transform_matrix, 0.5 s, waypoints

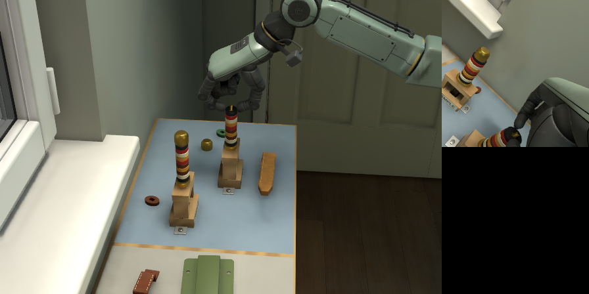R 514 116 164, 6 -9 -99, 92 39 2, 10, tips 22 35 129, 24 74 131, 8 54 77, -13 51 68. Camera 33 1152 813, 37 -76 -54, -90 -43 0
matrix: -0.387 0.920 0.061 0.514 0.916 0.391 -0.090 0.116 -0.107 0.021 -0.994 0.164; gripper: 0.010; thumb: 0.022 0.035 0.129; index: 0.024 0.074 0.131; middle: 0.008 0.054 0.077; ring: -0.013 0.051 0.068

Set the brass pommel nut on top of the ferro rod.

gripper: 0.014; thumb: 0.022 0.033 0.129; index: 0.023 0.079 0.131; middle: 0.008 0.053 0.088; ring: -0.013 0.048 0.079
